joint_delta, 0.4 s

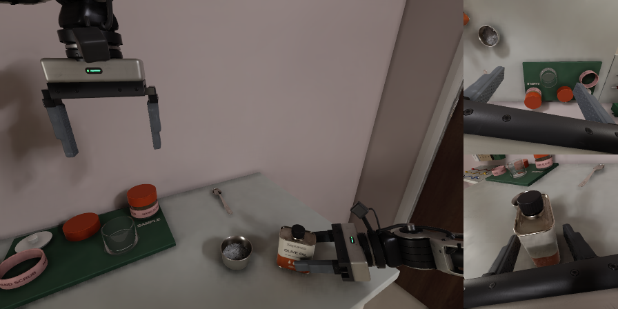R joints 67 86 -97 107 -4 32 -111, 431 -274 42, 51 79 -34, 84 -55 0, 68. L joints 134 9 -116 62 -45 98 -135, 479 61 313, 0 0 -100, 0 100 0, 110. Torso joints 316. Base. Camera 129 -26 426, 89 -26 -38, -28 -96 0

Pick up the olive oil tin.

R497481502494502488499501 B500500500
